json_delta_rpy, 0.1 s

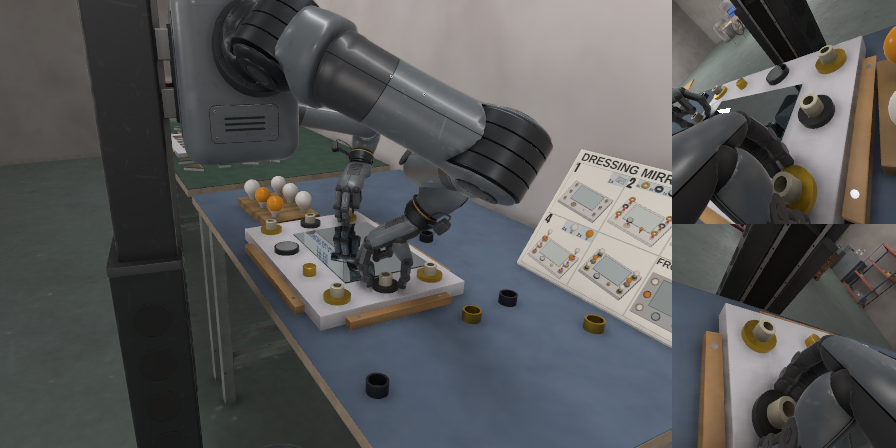R 308 -54 47, 0 3 -100, -87 50 2, 45, tips 17 10 123, 26 71 125, 6 71 124, -14 43 56. L 362 320 47, -1 0 -100, 61 79 0, 45, tips 16 -10 124, 26 -72 125, 6 -71 125, -13 -42 57. Base. Camera -57 -872 507, 29 89 -36, 95 -31 1

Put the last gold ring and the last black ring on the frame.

{"right": {"position": {"x": -0.3, "y": -0.3, "z": 0.5}, "grip": 0.49, "thumb": {"thumb_x": -0.1, "thumb_y": -1.5, "thumb_z": -0.1}, "middle": {"middle_x": 0.0, "middle_y": 1.7, "middle_z": 0.1}}, "left": {"grip": 0.49, "index": {"index_x": 0.0, "index_y": -1.6, "index_z": 0.0}, "middle": {"middle_x": 0.0, "middle_y": -1.6, "middle_z": 0.1}}}
